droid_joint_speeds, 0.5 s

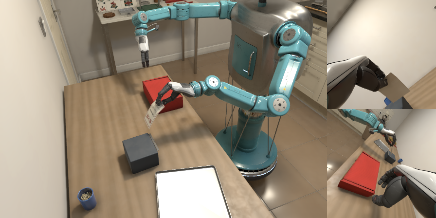R joints 100 22 -85 47 115 -71 -51, 644 -134 164, 0 0 -100, 31 95 0, 34, tips 15 22 124, 21 71 125, 4 72 125. L joints 44 32 -31 98 -18 -39 57, 699 254 183, 82 2 -57, -57 -2 -82, 0, tips 15 -41 124, 21 -52 125, 4 -54 124. Torso joints 282. Base. Camera 914 1007 769, -23 -75 -62, -94 33 -6

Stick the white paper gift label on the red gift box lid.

[0.00, 0.00, 0.00, 0.00, 0.00, 0.00, 0.00, 0.65, 0.000, 0.000, 0.000, 0.000, 0.000, 0.000, 0.000, 0.000, 0.000, -0.09, -0.43, -0.21, 0.30, -0.37, -0.47, -0.09, 1.00, 0.000, 0.000, 0.000, 0.000, 0.000, 0.000, 0.000, 0.000, 0.000, 0.001, 0.000, 0.000, 0.000]
